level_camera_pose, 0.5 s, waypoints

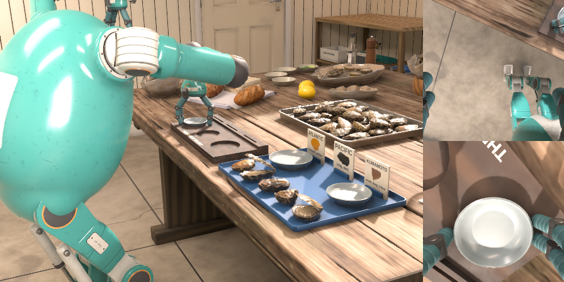R -76 492 1731, -1 100 0, -95 0 32, 85, tips 0 -52 146, 12 49 147, -12 50 147. L -327 201 1828, 0 100 0, 67 0 -74, 126, tips 0 75 145, 12 -74 147, -12 -74 147. Base. Camera 531, -1 31 95, 100 4 0
R481623683499600500405500532085t500500500i500500500m500500500 L418550707500600500567500426126t500500500i500500500m500500500 B500500500

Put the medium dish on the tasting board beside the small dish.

R481618682499600500405500532093t500496500i500506500m500506500
